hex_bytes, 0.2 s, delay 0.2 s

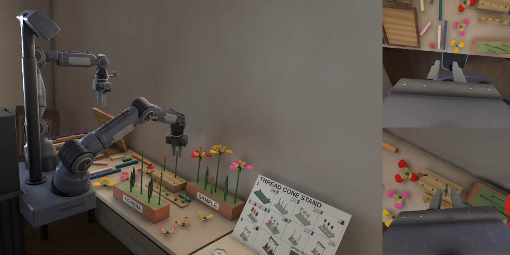R -19 736 1816, 7 97 23, 96 0 -28, 24. L -439 490 1840, -1 100 0, 69 0 -72, 32. Base. Camera 925, 2 30 95, 100 -8 0

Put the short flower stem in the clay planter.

800800800800800800FFF800800800800800800B5E800800800
